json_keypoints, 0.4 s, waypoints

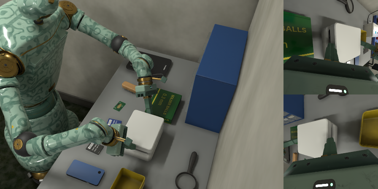R 714 -263 91, 46 44 -77, 22 -90 -38, 0. L 715 -60 83, 39 -57 -73, -26 -83 50, 0. Camera 949 -903 1067, -22 67 -71, 94 35 4
{"right": {"points": [658.8, -315.7, 183.1, 712.1, -254.2, 94.4, 716.4, -272.1, 86.7]}, "left": {"points": [668.2, 8.1, 170.0, 712.8, -68.0, 88.0, 718.1, -51.5, 78.0]}}

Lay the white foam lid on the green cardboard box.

{"right": {"points": [658.7, -314.3, 210.8, 711.8, -252.1, 122.4, 716.1, -270.0, 114.7]}, "left": {"points": [668.4, 6.3, 198.0, 712.7, -70.2, 116.3, 718.0, -53.8, 106.2]}}
